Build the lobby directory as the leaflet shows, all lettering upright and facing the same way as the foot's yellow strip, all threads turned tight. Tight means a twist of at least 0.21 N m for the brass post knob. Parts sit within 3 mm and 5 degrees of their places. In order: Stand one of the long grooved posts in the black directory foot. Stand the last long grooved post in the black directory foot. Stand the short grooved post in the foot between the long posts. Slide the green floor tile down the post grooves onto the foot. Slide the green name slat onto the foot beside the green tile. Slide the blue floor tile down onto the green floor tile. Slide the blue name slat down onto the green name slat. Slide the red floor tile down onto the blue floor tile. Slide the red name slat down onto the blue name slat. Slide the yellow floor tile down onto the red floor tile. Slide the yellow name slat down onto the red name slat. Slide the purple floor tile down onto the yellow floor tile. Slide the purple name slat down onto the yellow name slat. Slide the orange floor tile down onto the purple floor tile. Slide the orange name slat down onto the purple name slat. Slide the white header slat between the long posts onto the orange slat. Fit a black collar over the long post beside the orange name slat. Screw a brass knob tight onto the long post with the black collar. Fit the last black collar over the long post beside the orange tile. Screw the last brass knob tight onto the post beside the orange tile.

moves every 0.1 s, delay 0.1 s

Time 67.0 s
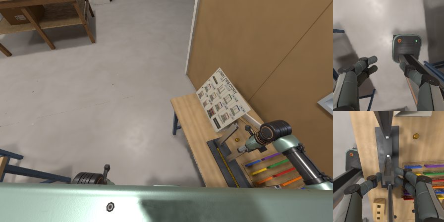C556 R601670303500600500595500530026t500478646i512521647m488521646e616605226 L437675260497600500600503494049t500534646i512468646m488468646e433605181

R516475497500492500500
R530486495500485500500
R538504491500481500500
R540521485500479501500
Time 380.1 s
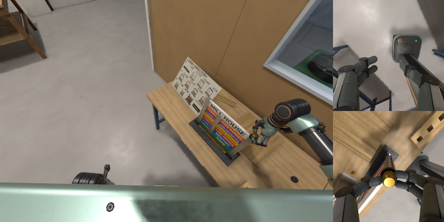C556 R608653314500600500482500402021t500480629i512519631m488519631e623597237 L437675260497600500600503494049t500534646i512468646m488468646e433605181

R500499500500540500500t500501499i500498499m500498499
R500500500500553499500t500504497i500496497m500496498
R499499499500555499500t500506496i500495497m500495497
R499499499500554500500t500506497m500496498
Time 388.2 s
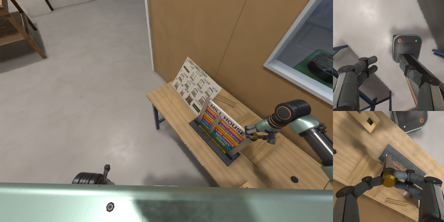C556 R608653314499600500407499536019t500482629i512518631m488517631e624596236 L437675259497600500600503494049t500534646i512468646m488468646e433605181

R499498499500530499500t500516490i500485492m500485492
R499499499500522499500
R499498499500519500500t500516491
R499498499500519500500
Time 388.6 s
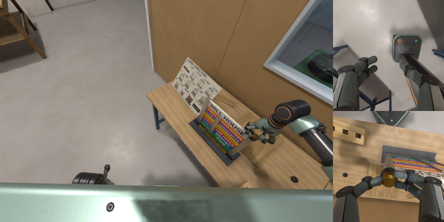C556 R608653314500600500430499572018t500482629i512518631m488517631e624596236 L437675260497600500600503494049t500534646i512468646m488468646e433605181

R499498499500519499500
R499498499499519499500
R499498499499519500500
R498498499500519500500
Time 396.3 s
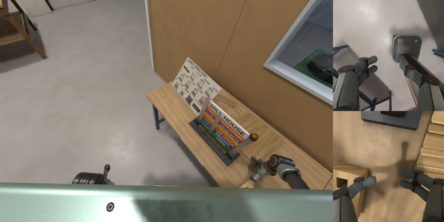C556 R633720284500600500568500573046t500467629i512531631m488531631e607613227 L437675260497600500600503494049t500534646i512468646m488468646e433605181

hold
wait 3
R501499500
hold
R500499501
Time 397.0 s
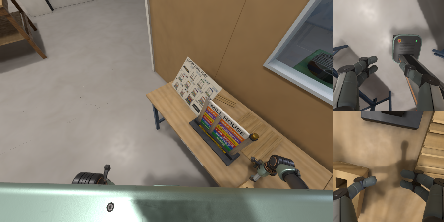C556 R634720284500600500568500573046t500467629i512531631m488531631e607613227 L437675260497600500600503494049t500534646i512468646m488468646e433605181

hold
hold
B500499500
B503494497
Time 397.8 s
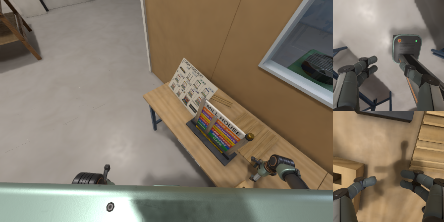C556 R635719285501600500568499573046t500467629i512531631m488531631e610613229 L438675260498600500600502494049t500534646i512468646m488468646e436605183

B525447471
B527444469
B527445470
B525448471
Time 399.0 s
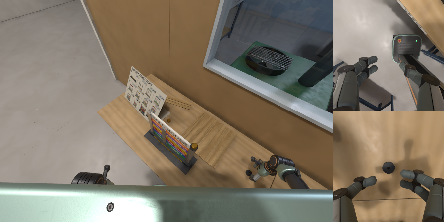C556 R633720284500600500568500573046t500467629i512531631m488531631e606613226 L436675259497600500600503494049t500534646i512468646m488468646e431605181

hold
hold
hold
hold
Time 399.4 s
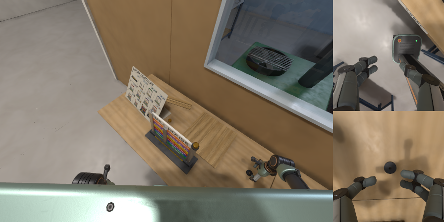C556 R634720284500600500568500573046t500467629i512531631m488531631e607613227 L437675260497600500600503494049t500534646i512468646m488468646e433605181

hold
hold
R501515500
R503532501
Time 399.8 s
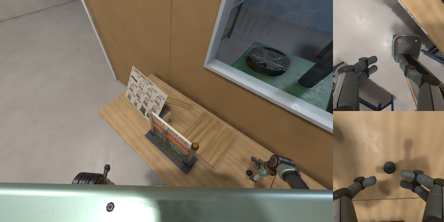C556 R634720284500600500568500573046t500467629i512531631m488531631e607613227 L437675260497600500600503494049t500534646i512468646m488468646e433605181

R501533502
R499525502
R499513500500499499500
R499504499
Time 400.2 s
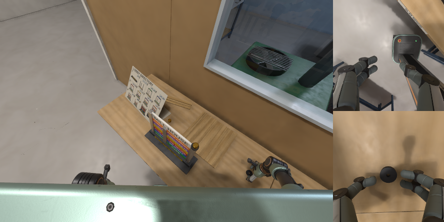C556 R634733284499600500568500573046t500467629i512531631m488531631e600618240 L437675259497600500600503494049t500534646i512468646m488468646e433605181

hold
hold
hold
R499501500
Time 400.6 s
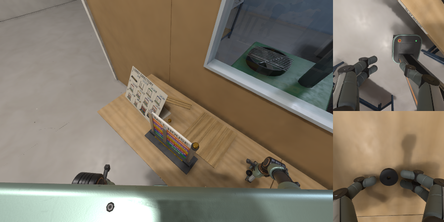C556 R634734284500600500568500574046t500467629i512531631m488531631e600618242 L437675260497600500600503494049t500534646i512468646m488468646e433605181

R499502500
hold
R500500500t500503500i500496500m500496500
Rt500504500i500495500m500495500
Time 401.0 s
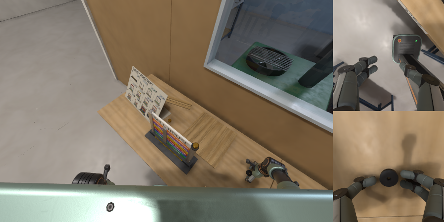C556 R634735284500600500568500574046t500467629i512531631m488530631e599618242 L437675260497600500600503494049t500534646i512468646m488468646e433605181

Rt500504500i500495500m500495500
Rt500506500i500495500m500495500
Ri500495500m500495500
Ri500495500m500495500
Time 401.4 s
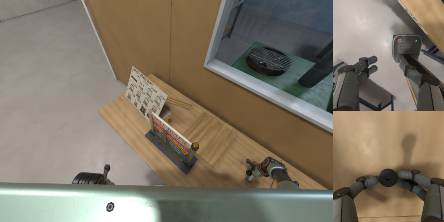C556 R634735285500600500568500574037t500472629i512526631m488525631e599618243 L437675260497600500600503494049t500534646i512468646m488468646e433605181

Rt500503500i500495500m500495500
R499500500t500498500i500499500m500499500
Rt500500499i500499499m500499499
Rt500501499i500499499m500499499
Rt500504499i500497499m500497499
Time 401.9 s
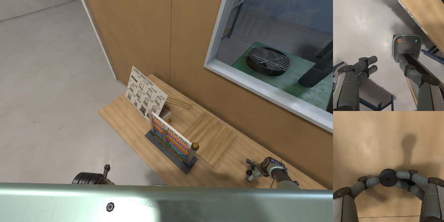C556 R634735285500600500568500574031t500473629i512523630m488522630e599618243 L437675260497600500600503494049t500534646i512468646m488468646e433605181

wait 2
R500494500
R500487500
R500478500500499500500
R498470501500496500500
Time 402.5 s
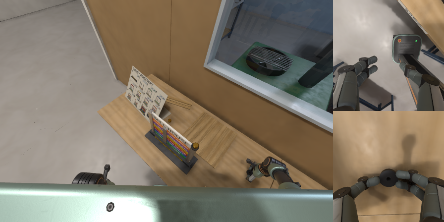C556 R634733284500600500568500574030t500474629i512522630m488521630e600618239 L437675259497600500600503494049t500534646i512468646m488468646e433605181

R493465506500486500500
R488463512500475500500
R486463515500469501500
R486464515500468501500
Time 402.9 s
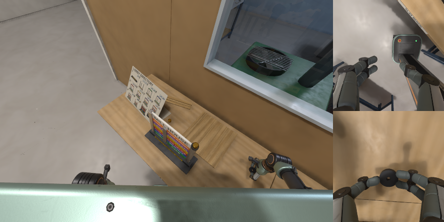C556 R632719288501600500551500586030t500474629i512522630m488521630e606614228 L437675260497600500600503494049t500534646i512468646m488468646e433605182

R487464515500468500500
R487464515500468500500
R486464515500468500500
R486465514499468501500
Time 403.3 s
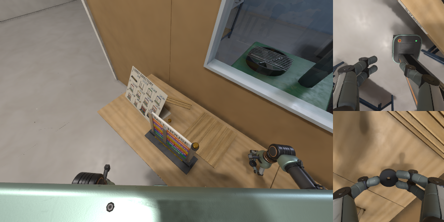C556 R626703294501600501504499600030t500474629i512522630m488521630e612608224 L437675260497600500600503494049t500534646i512468646m488468646e433605181

R487465515499468501500
R487464516500469500500
R486465515500469500500
R486466514500469500500
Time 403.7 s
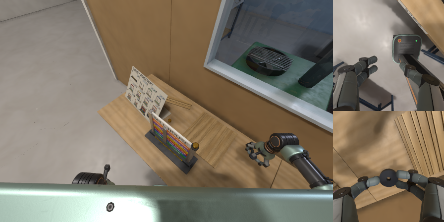C556 R620687301500600500456500590030t500474629i512522630m488521630e617603225 L437675260497600500600503494049t500534646i512468646m488468646e433605181

R487465514500469500500
R487463515500468500500
R486465514499469500500
R486465514499469500500
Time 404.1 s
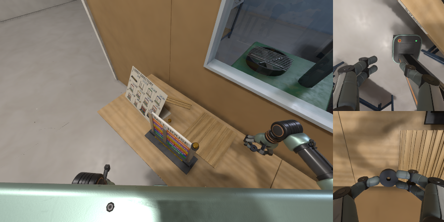C556 R615674306501600500423500564030t500474629i512522630m488521630e621599229 L437675260497600500600503494049t500534646i512468646m488468646e433605181

R486464515500468501500
R486464515500468501500
R486464515500468500500
R487466514500469500500
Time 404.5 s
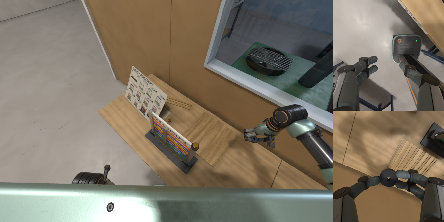C556 R609656314500600500401500514030t500474629i512522630m488521630e622598235 L437675260497600500600503494049t500534646i512468646m488468646e433605181

R488470512500473500500
R490477509500479500500
R494486505500488500500
hold
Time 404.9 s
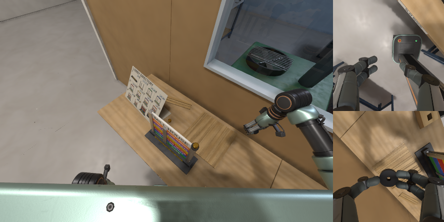C556 R604644319500600500404500474030t500474629i512522630m488521630e620601243 L437675259497600500600503494049t500534646i512468646m488468646e433605181

R500499499
hold
hold
hold
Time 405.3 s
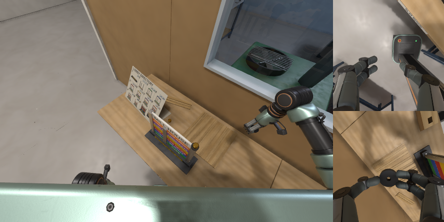C556 R604643320500600500404500470030t500474629i512522630m488521630e620601244 L437675260497600500600503494049t500534646i512468646m488468646e433605181

hold
R499499499
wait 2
B500501501
B502506507
B505516518
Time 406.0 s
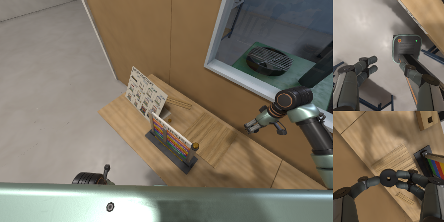C556 R604643319500600500404500471030t500474629i512522630m488521630e620601243 L437675260497600500600503494049t500534646i512468646m488468646e433605181

R496499500 B507529532
B509540544
B511549554
B513555561
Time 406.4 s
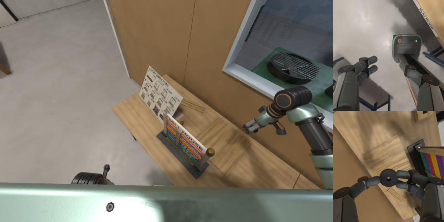C556 R602643319499600500404499471030t500474629i512522630m488521630e621601241 L436675260496600500600504494049t500534646i512468646m488468646e431605182

R499499500500500499500 B514560567
B513562569
R502499497 B513562570
B512559566
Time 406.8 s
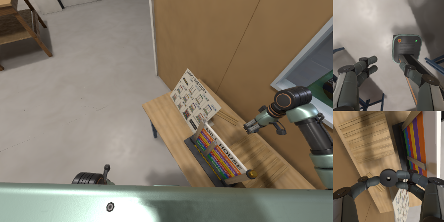C556 R603643319500600500404500471030t500474629i512522630m488521630e623601238 L437675259497600500600503494049t500534646i512468646m488468646e435605181

B511552559
B510546552
B509537542
B507525529
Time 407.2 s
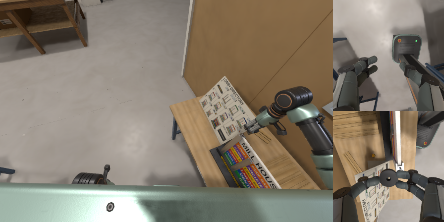C556 R604642319501600500404501471030t500474629i512522630m488521630e624601240 L438675259497600500600503494049t500534646i512468646m488468646e436605181

B504513516
hold
hold
hold
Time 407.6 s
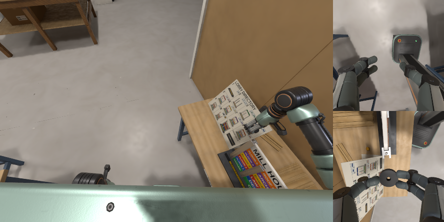C556 R604643319501600500404501471030t500474629i512522630m488521630e621601243 L438675259497600500600503494049t500534646i512468646m488468646e434605180

hold
R496498501500500500500
hold
hold
